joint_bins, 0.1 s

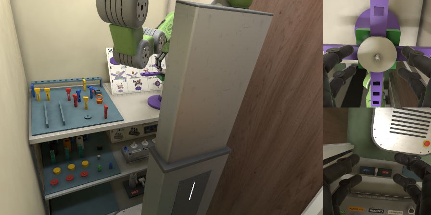R joints -4 -15 -5 81 155 88 58, 215 -186 665, -21 0 -98, -17 99 3, 50, tips 18 -33 147, 18 33 147, -18 33 147, -18 -33 147. L joints -47 27 55 25 130 134 -96, 462 -204 1080, 1 0 -100, -5 -100 0, 69, tips 19 43 147, 18 -42 147, -18 -42 147, -18 42 146. Torso joints 834. Base. Camera -535 403 1469, 74 -46 -49, -46 -88 13

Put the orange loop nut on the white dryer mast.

128 128 128 128 128 128 128 101 128 128 128 128 128 128 128 128 128 128 128 128 130 124 134 129 123 135 134 95 128 125 128 128 131 128 128 131 128 128 125 128 128 128 128 128
